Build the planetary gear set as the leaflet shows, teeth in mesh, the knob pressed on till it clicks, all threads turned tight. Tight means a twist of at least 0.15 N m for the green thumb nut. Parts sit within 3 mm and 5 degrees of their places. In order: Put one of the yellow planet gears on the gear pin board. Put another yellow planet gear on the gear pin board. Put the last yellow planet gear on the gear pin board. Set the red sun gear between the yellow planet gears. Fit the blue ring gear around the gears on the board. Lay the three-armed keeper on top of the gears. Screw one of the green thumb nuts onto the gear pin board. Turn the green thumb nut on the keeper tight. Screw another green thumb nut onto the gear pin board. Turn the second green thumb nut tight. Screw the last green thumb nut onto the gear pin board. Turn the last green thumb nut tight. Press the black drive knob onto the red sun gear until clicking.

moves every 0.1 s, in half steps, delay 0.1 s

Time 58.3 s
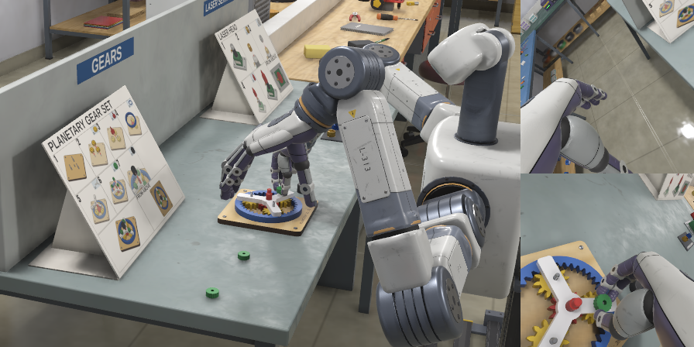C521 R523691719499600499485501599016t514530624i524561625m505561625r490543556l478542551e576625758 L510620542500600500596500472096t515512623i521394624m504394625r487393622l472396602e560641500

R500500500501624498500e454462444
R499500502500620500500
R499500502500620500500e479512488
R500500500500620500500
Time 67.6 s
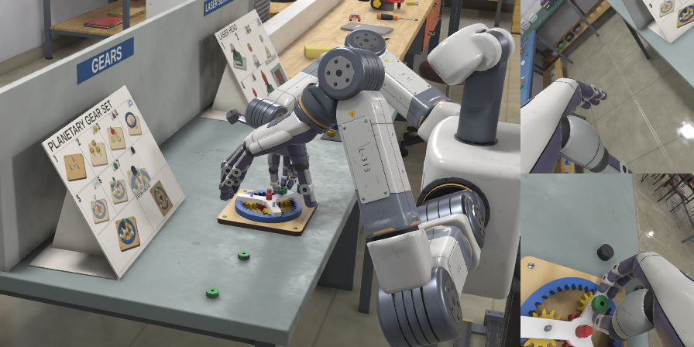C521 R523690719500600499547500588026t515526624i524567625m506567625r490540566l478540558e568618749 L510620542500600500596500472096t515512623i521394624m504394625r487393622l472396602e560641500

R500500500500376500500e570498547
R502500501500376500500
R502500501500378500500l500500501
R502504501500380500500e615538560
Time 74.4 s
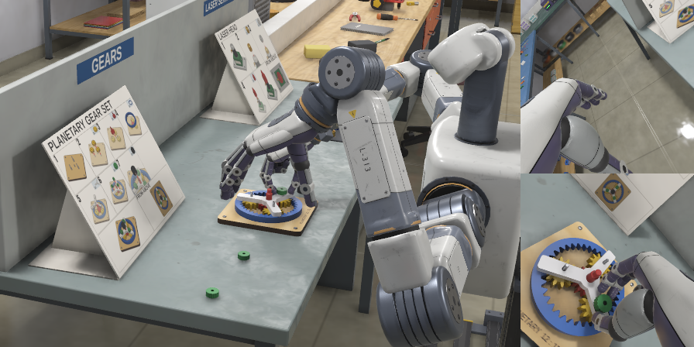C521 R523692719500600501400500499025t515526624i524567625m506567625r490540566l479539560e611633771 L510620542500600500596500472096t515512623i521394624m504394625r487393622l472396602e560641500

hold
hold
R499500502500504500500t500504500i500496500m500496500
R499500502500514500500t500505500i500495500m500495500
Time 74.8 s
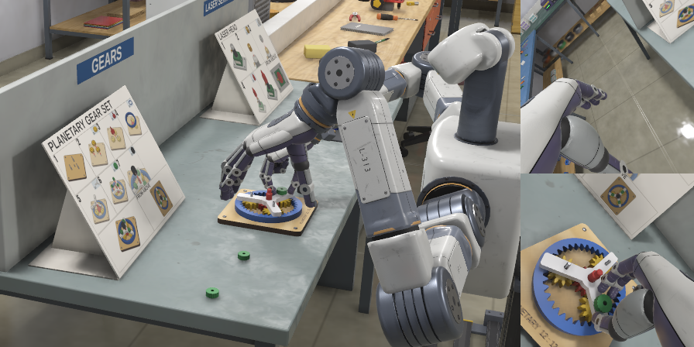C521 R523692719500600500400500497025t515526624i524567625m506567625r490540566l479539560e612634772 L510620542500600500596500472096t515512623i521394624m504394625r487393622l472396602e560641500

R500500500500546500500t500505500i500495500m500495500e471508500
R501500498500580500500t500499500i499494500m500495500
R501500498500606500500t501503499i499498499m500498499
R498500499500620500500t502509498i499495499m500496498r500500499l500500499
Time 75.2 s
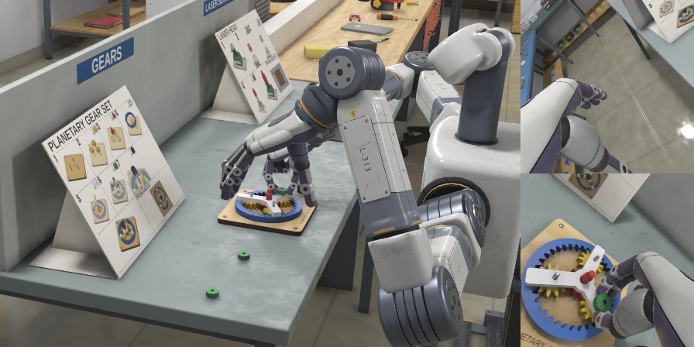C521 R523692719500600500407500536019t514528625i524562626m506562626r490540566l479539560e607634771 L510620542500600500596500472096t515512623i521394624m504394625r487393622l472396602e560641500

R500500500501622498500t502517495i499493497m500493496r500500497l501500497e372456447
R500500500501624498500t503519494i498491497m500492496
R498500499503626499500r500500497l501501497e391448427
R498500499503626499500m499492497r500500497l501500497e411436422
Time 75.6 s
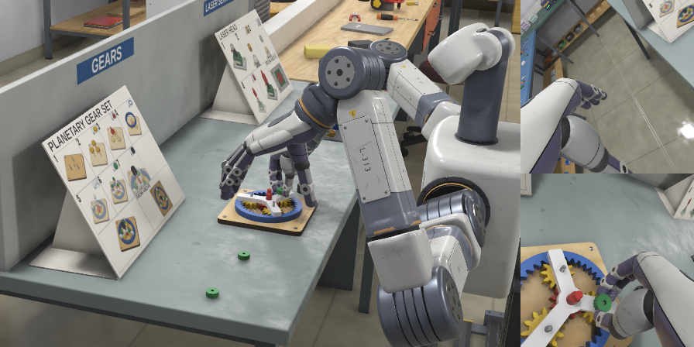C521 R523692719500600499468501595017t515530624i524562625m506562625r490540563l479539557e583626762 L510620542500600500596500472096t515512623i521394624m504394625r487393622l472396602e560641500

R500498500501624498500l500500498e433450432
R500498500501624498500r500500497l500500498e447468444
R499498502501626498500e462484459
R499498502500624500500t502517495r500501497l500501498
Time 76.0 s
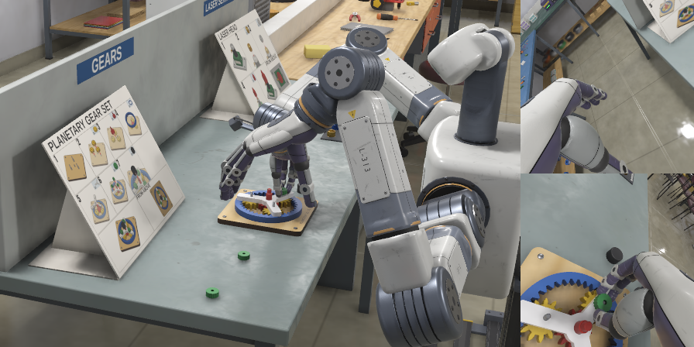C521 R523692719500600500553500585016t515530624i524562625m505562625r490540560l479539554e568617749 L510620542500600500596500472096t515512623i521394624m504394625r487393622l472396602e560641500

R500498500498624499500e489514499
R500498500498624499500
R500498500500622500500r500501498l500501499
R500498500500622500500
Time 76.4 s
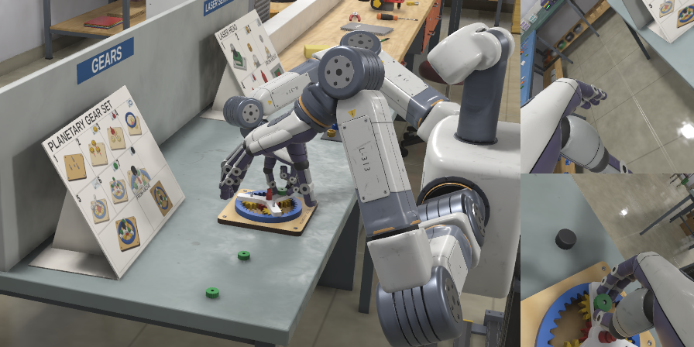C521 R523692719500600500597500524016t515530624i524562626m505562625r490541558l479540552e565619747 L510620542500600500596500472096t515512623i521394624m504394625r487393622l472396602e560641500

R500498500500624500500
R502498501499624502500i499490497r499502499l500501499
R502498501499622502500e580528561
R500498500499624502500
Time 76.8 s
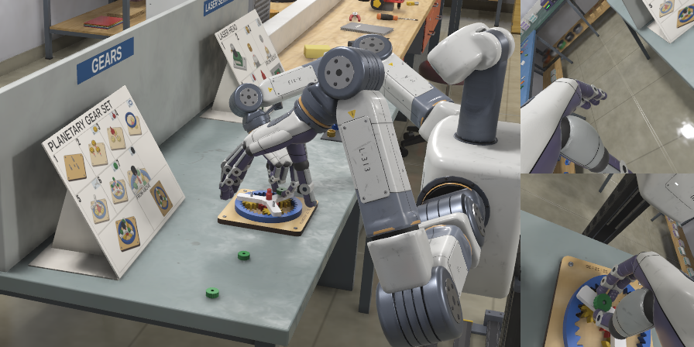C521 R523692719500600501580500440016t515530624i524562626m505562625r490542556l478541551e573622755 L510620542500600500596500472096t515512623i521394624m504394625r487393622l472396602e560641500

R500498500499622502500
R502498501499620502500e605530549
R500498500497582501500
R500498500497536501500
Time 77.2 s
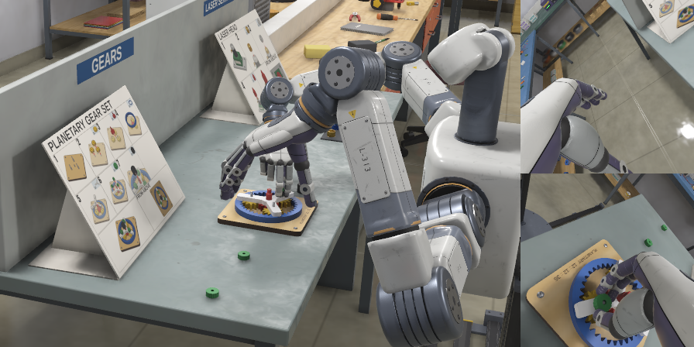C521 R523692719501600500496500400016t514530624i525562626m505562625r490543556l478542551e593627767 L510620542500600500596500472096t515512623i521394624m504394625r487393622l472396602e560641500

hold
hold
hold
R500498500502500501500t501511497i499494498m500495498
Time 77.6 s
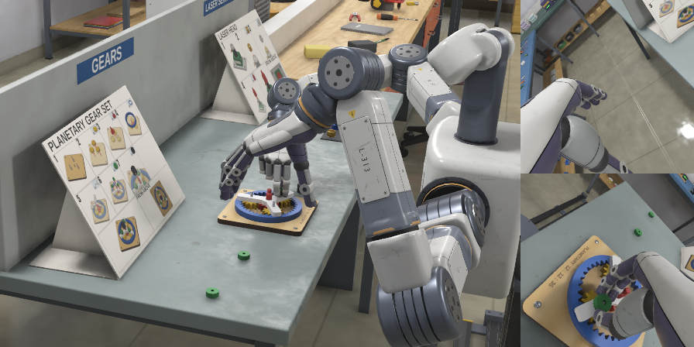C521 R523692719500600499489499401016t515530624i525562626m505562625r490543556l478542551e598629768 L510620542500600500596500472096t515512623i521394624m504394625r487393622l472396602e560641500

R500496500502492501500t500502500i500499500m500499500
R500492500502450501500t500498500i500502500m500502500
R500488500500406500500t500496500i500504500m500504500
R498490499501384498500
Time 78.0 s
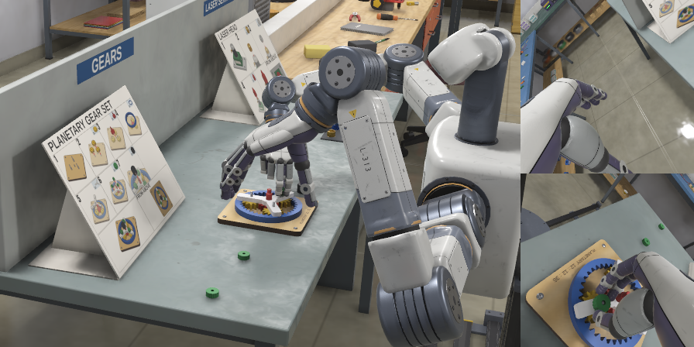C521 R523691719499600500512500401020t515528624i525564626m505564626r490543556l478542551e595629767 L511620542500600500596500472096t515512623i521394624m504394625r487393622l472396602e560641500

R498494499501376498500
R501498498501374498500t501500500i499502500m500501500r500499502l500499501e412490449
R503500499501374498500r500498506l501498505
R502500501501376498500m501501500r500499504l500498504
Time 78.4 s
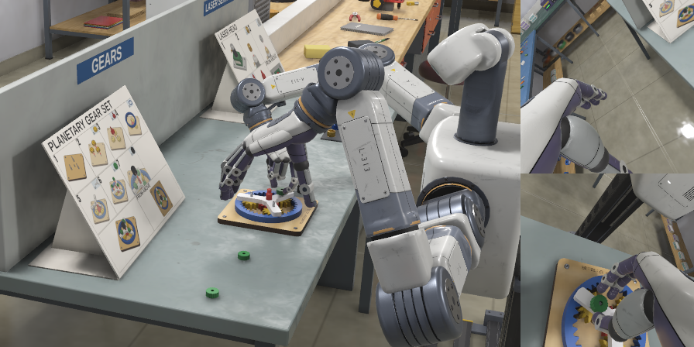C521 R523690719499600500584500445025t515526624i524567626m505566626r490542557l478541551e576628759 L510620542500600500596500472096t515512623i521394624m504394625r487393622l472396602e560641500

R500502500503376499500r500497504l501498506e453470455
R500502500503376499500r500498504e468442451
R500500500503376499500l501500504e483444461
R502498501501376498500
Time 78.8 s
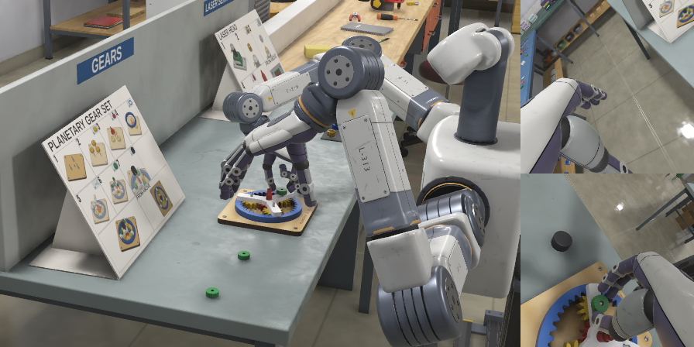C521 R523690719500600500596500529026t515526624i524567626m506567626r490539563l479539558e566622749 L510620542500600500596500472096t515512623i521394624m504394625r487393622l472396602e560641500

R502500501500376500500r500500502e513476500
R499500502502376501500r500501502
R500500500502378501500
R500500500500378500500e554492535
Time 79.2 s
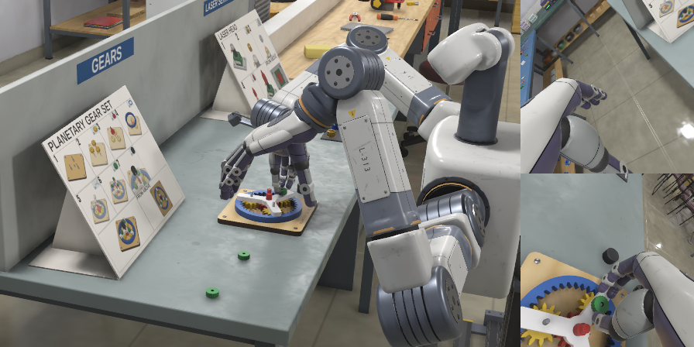C521 R523690719500600500537500593026t515526624i524567626m506567626r490540566l479539560e568616748 L510620542500600500596500472096t515512623i521394624m504394625r487393622l472396602e560641500

R500500500500378500500
R502500501500378500500
R502500501500378500500
R502502501500380500500
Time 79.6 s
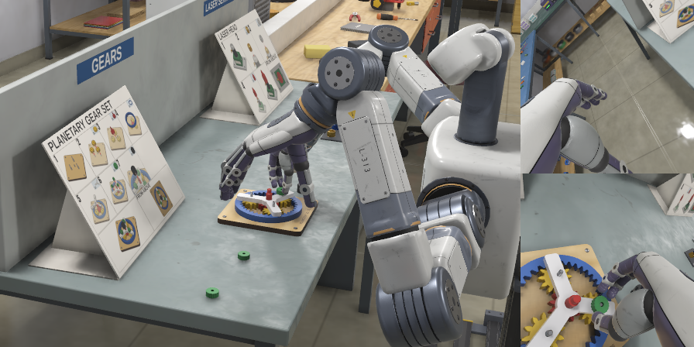C521 R523690719501600500452500588026t515526624i524567626m506567626r490540566l479539560e582617758 L510620541500600500596500472096t515512623i521394624m504394625r487393622l472396602e560641500

R502504501499382502500
R502508501499390502500
R501510503497400501500
R499510502497420501500e564534515
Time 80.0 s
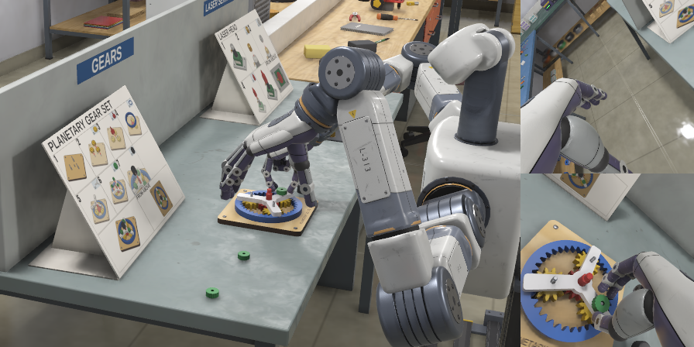C521 R523691719500600501403500525026t515527624i524567626m506567626r490540566l479539560e605628769 L510620542500600500596500472096t515512623i521394624m504394625r487393622l472396602e560641500

R497506501497456501500e530514506
hold
hold
R499500502499500502500
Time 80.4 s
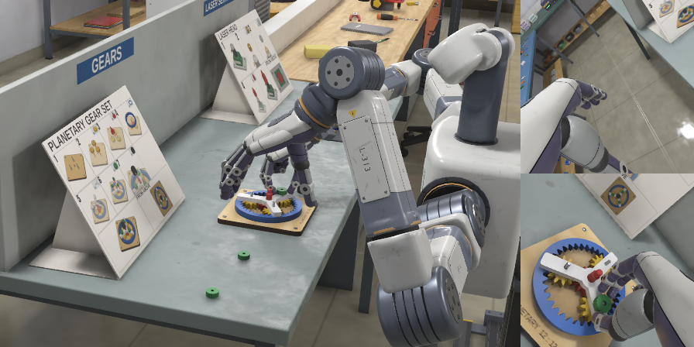C521 R523692719500600500400500496026t515527624i524567626m506567626r490540566l479539560e612632771 L510620542500600500596500472096t515512623i521394624m504394625r487393622l472396602e560641500

hold
hold
R501500498500504500500t500503500i500495500m500496500
R503500499501514498500t500505500i500494500m500494500
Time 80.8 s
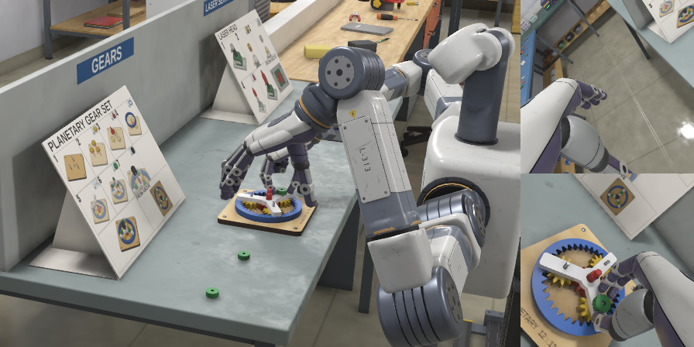C521 R523692719499600500400499497026t515527624i524567626m506567626r490540566l479539560e613632771 L510620542500600500596500472096t515512623i521394624m504394625r487393622l472396602e560641500

R503500499499546497500i500494500m500494500e471506500
R500500500498578499500t500499500i500496500m500494500e441504494
R500502500500602500500t501504499i499496499m500496498
R501502498501616498500t502512497i498493498m499494497r500500497l500500498
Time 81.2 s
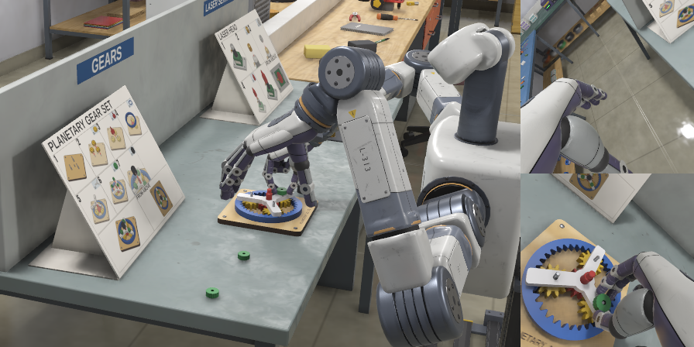C521 R523691719500600499406500535019t515528625i524562626m507563627r490540566l479539560e607633771 L510620542500600500596500472096t515512623i521394624m504394625r487393622l472396602e560641500

R501502498501622498500t502519494i498491496m499492495e371448445
R501500498503624499500r500500497l501500497
R500500500503624499500t502516495r500500497e393458433
R500500500501624498500l501501498e411454431
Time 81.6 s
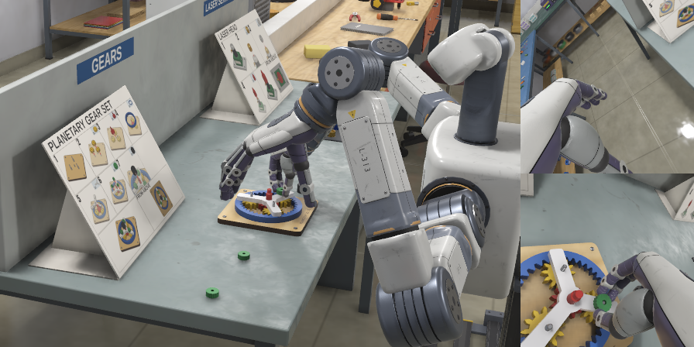C521 R523692719499600499466500594016t515531624i524562625m506562625r490540563l479540557e583625762 L510620541500600500596500472096t515512623i521394624m504394625r487393622l472396602e560641500

R500498500501624498500m500492497r500500497l500500498e430448429
R500498500501624498500e447466444
R500498500501624498500r500501497l500500498
R500500500499624497500
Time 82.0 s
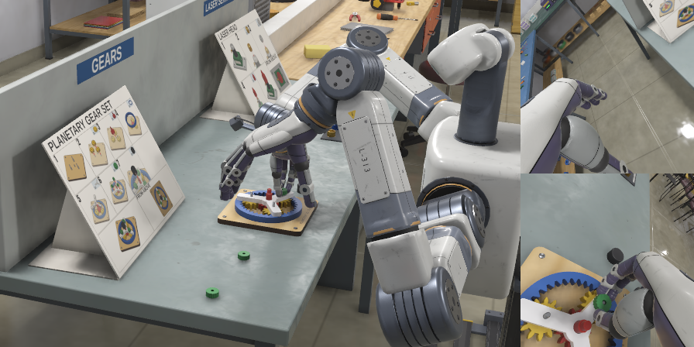C521 R523692719499600500551500586017t515530624i524562625m506562625r490540560l479540555e568616749 L510620541500600500596500472096t515512623i521394624m504394625r487393622l472396602e560641500

R502498501498622499500r500501497l500501498e487518498
R502498501500622500500
R500498500500624500500
R500500500500624500500r500501499l500501498
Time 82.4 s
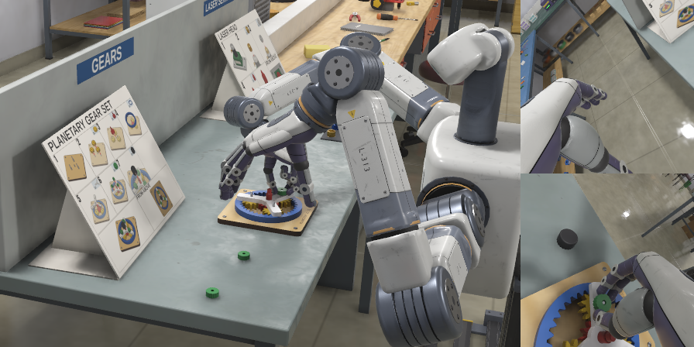C521 R523692719500600500597500526017t515530624i524562625m506562625r490541557l478541553e565620748 L510620542500600500596500472096t515512623i521394624m504394625r487393622l472396602e560641500

R502498501500624500500
R502498501500622500500
R502498501500622500500r499502499
R503498499499622502500e588520556
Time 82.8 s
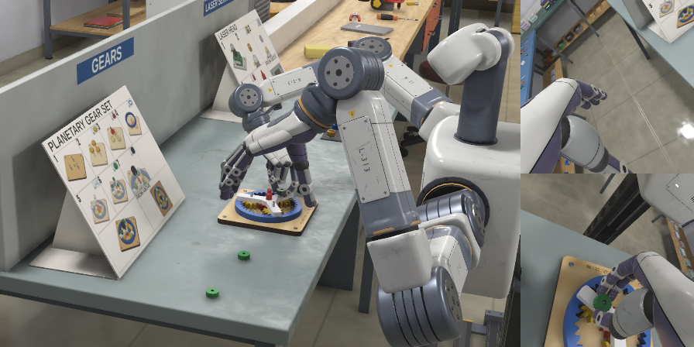C521 R523692719501600501574500433017t515530624i524562625m506562625r490542556l478542551e573623756 L510620542500600500596500472096t515512623i521394624m504394625r487393622l472396602e560641500

R503498499499624502500e603532558
R502498501499622502500
R501498498499588502500
R501498498499540502500
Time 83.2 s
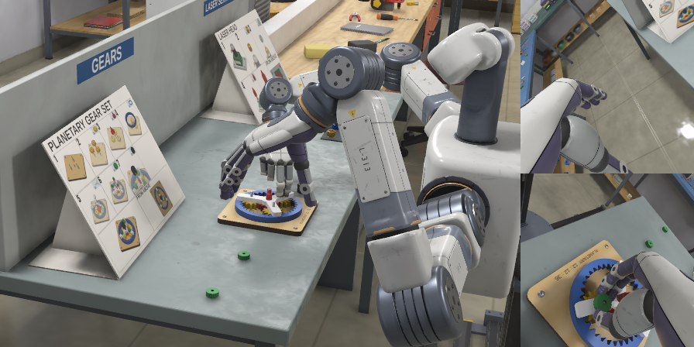C521 R523692719501600500498500400017t515530624i524562625m506562625r490543556l478542551e593628767 L510620542500600500596500472096t515512623i521394624m504394625r487393622l472396602e560641500

hold
hold
hold
Rt502511497i499494499m500495498
R501496498500492500500t500503500i500499500m500499500
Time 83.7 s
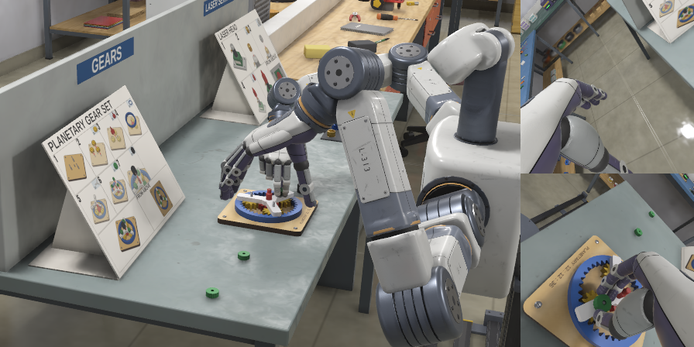C521 R523692719500600500489500401017t515530624i524562625m506562625r490543556l478542551e598629768 L510620542500600500596500472096t515512623i521394624m504394625r487393622l472396602e560641500

R500492500502450501500t500498500i500502500m500501500
R500488500502406501500t500497500i500504500m500503500
R498490499500382500500
R500494500498376499500
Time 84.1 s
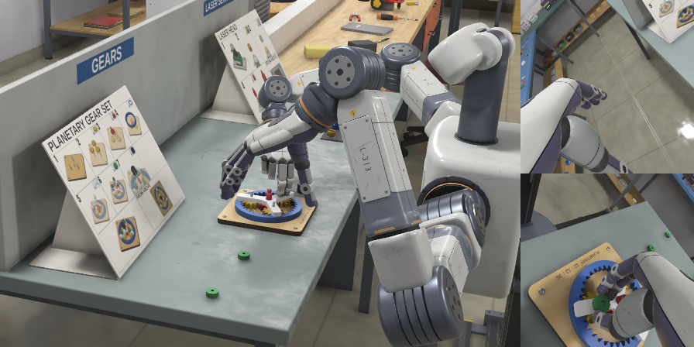C521 R523690719500600500522501402021t515528624i524564625m506564626r490543556l478542551e590628766 L510620542500600500596500472096t515512623i521394624m504394625r487393622l472396602e560641500

R500498500501376498500m500502500r500498504l500499503
R501500498503376499500i500501500e422490449
R501500498503376499500r500498507l501498506
R500500500503376499500r500500504l501499503e454468453
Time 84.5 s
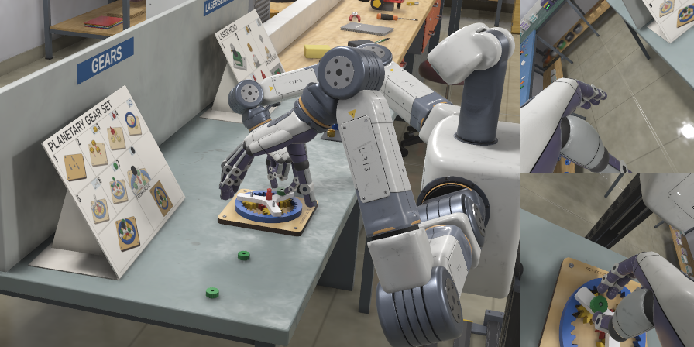C521 R523690719499600499589500455025t515527624i524566626m506566626r490542559l478541553e572628756 L510620542500600500596500472096t515512623i521394624m504394625r487393622l472396602e560641500

R500500500503378499500r500500504l500500503e468452456
R499500502502378501500l500500502e484446464
R501500503502378501500r500500502
R502500501501376498500r500500502e512474497
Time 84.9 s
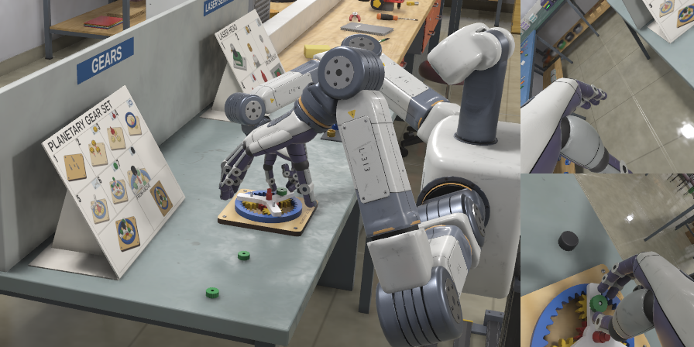C521 R523690719500600500595500530025t514527624i524567626m506567626r490541563l478540557e565620748 L510620542500600500596500472096t515512623i521394624m504394625r487393622l472396602e560641500

R500500500501376498500l501500501
R500500500500376500500r500499501l501500501
R500500500499378502500e556488536
R502500501500378500500l500499501
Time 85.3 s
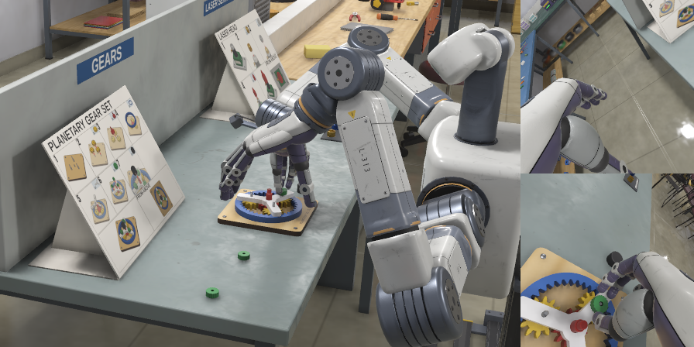C521 R523690719500600500527500596025t514526624i524567626m506567626r490541565l479540559e570616750 L510620541500600500596500472096t515512623i521394624m504394625r487393622l472396602e560641500

R502498501502378501500e587520560
R500500500500376500500
R500504500499380502500
R502506501499384502500
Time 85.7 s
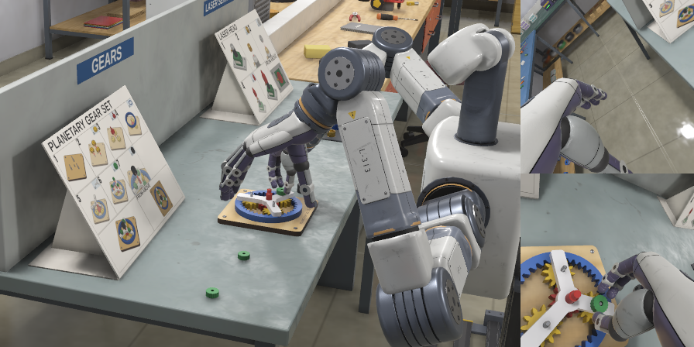C521 R523690719501600500442500582025t514526624i524567626m506567626r490540566l478539560e587619761 L510620541500600500596500472096t515512623i521394624m504394625r487393622l472396602e560641500

R502508501499392502500e611554542
R500508500497400501500e594548530
R499508502497418501500e566536516
R498504504497456501500e534522508
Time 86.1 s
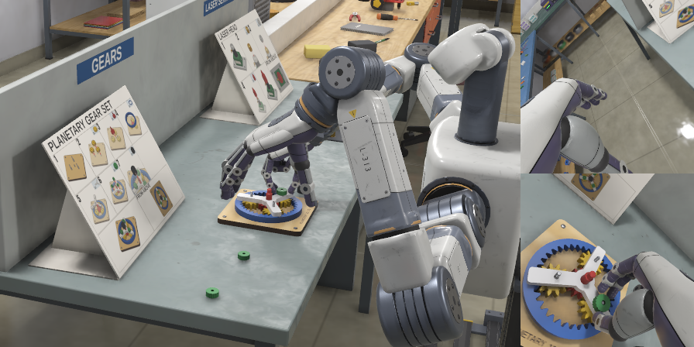C521 R524691719500600501401500516025t514526624i524567626m506567626r490540566l478539560e608630770 L510620542500600500596500472096t515512623i521394624m504394625r487393622l472396602e560641500

R499502502497486501500
hold
R500500500
Rt501503500i500495500m500496500
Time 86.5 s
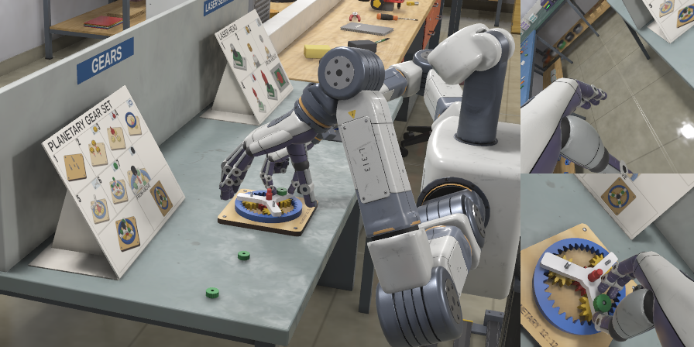C521 R523692719500600500400500496025t514526624i524567626m506567626r490540566l478539560e613632771 L510620542500600500596500472096t515512623i521394624m504394625r487393622l472396602e560641500

R499500502500504500500t501505500i500494500m500494500
R497500501500510500500i500494500
R500500500501538498500t500499500i499498500e475510501
R500502500501574498500t501508498i499496498m500497498l501501499
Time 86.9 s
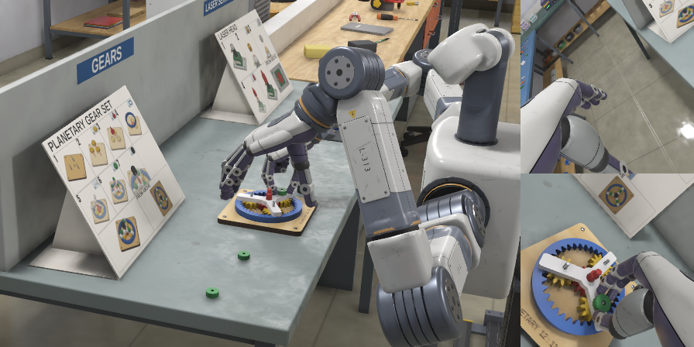C521 R523692719500600500400500499019t515528625i524563626m506563626r490540566l478539560e612632771 L510620542500600500596500472096t515512623i521394624m504394625r487393622l472396602e560641500

R500502500500602500500t502517495i498491497m500492496r500500497l501501498
R500500500500616500500t502524491i498487495m499488494l501500497
R498500499500624500500m499489495r500500497l501500497e373454450
R498500499503626499500t502523492i498487496r500500497e373454437
